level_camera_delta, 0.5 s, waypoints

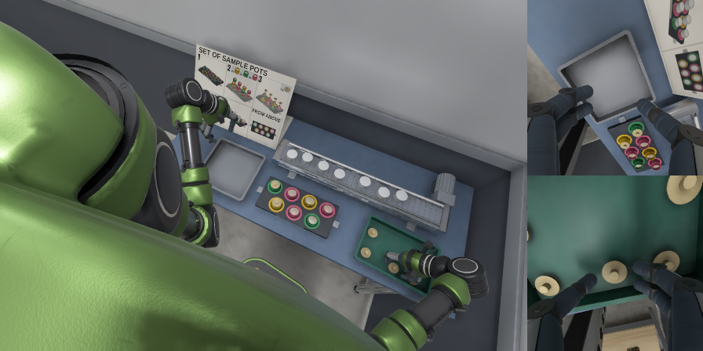R 448 893 79, 0 100 0, 79 0 -61, 44, tips 0 -31 146, 12 30 147, -12 30 147. L -146 725 503, 0 100 -1, 85 0 53, 53, tips 0 35 145, 12 -34 147, -12 -35 146. Base. Camera 928, 0 91 42, 100 0 0

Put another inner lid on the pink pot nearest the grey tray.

R500514500500500500483t500509500i500491500m500491500 L500500500500500500501t500500500i500499500m500499500 B500499500
